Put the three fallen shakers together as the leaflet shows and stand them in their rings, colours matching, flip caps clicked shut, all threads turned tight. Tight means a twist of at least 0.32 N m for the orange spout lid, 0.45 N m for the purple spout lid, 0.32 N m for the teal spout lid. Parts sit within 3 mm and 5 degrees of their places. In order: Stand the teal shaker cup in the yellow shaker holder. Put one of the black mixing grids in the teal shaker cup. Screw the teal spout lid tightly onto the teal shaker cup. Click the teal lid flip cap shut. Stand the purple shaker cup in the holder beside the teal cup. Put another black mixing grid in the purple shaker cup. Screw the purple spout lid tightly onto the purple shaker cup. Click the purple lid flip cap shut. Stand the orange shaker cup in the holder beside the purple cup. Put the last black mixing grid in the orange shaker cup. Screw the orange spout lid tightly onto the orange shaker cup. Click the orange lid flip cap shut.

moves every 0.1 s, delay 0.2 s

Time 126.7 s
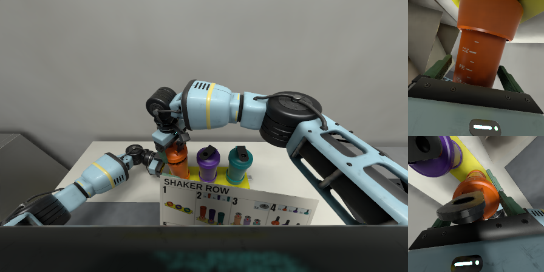C545 R473605332500600501447501415095e546545309 L478628331597517483518500598104e394599273

R500512501
R500511500
R500510500
R500506500
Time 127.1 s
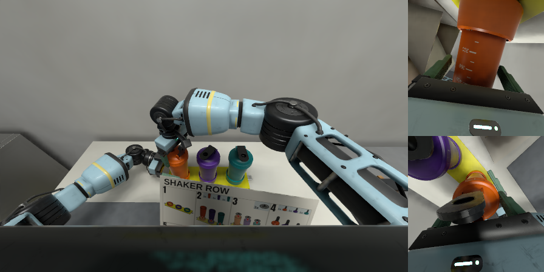C545 R473612332500600500447500415095e546549309 L478628330597517483518500598104e394599272

R500503500
hold
L500500500
hold
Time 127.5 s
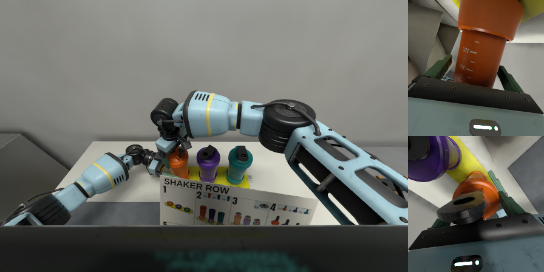C545 R473613332500600501447501415095e546550309 L478628331597517483518500598104e394599273

R500506500500503500500
R500509501499508500500
R500509501499519500500
R500509501500531500500
R500509501500543500500
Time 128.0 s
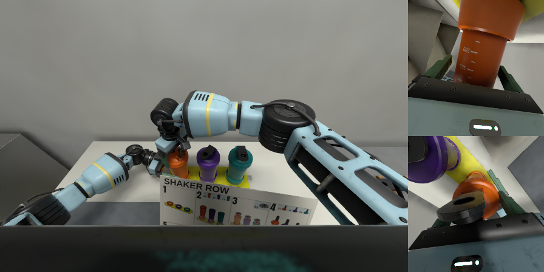C545 R473613333500600500443501418095e545550309 L478628331597517483518500598104e394599273

R501509501499552501500
R501509501499555501500
R501509500499556500500
R500509500499556500500
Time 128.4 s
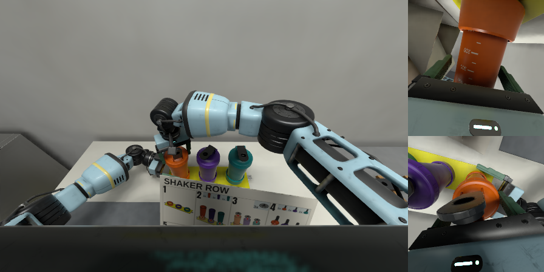C545 R473613333500600500407500464095e545550309 L478629330597517482518500598104e394599273

R501509500499556500500
R501509500499556500500
R501509500499556500500
R501509500499555500500
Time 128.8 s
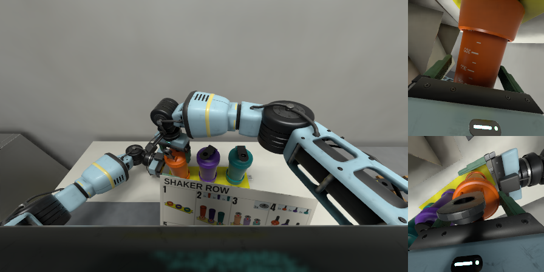C545 R473613333500600500410500544095e545550309 L478628330597517483518500598104e394599273

R501509500499556500500
R501509500499556500500
R501509500499556500500
R501509500499556500500
